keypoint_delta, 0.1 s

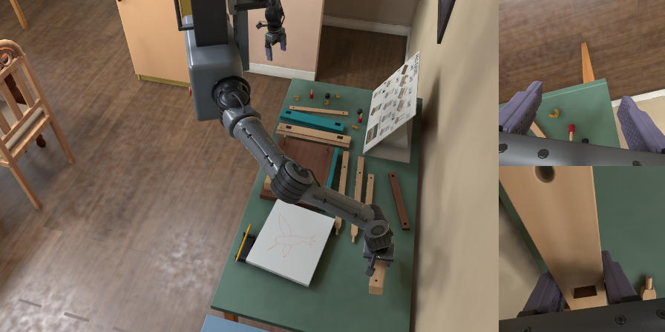R 420 1384 760, 26 96 14, -93 21 29, 46. L 105 1293 1865, 8 100 -3, 67 -3 74, 94. Base. Camera 1464, -2 75 66, 100 2 0

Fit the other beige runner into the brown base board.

R492487522493499515508501481 L500500500 B500500500
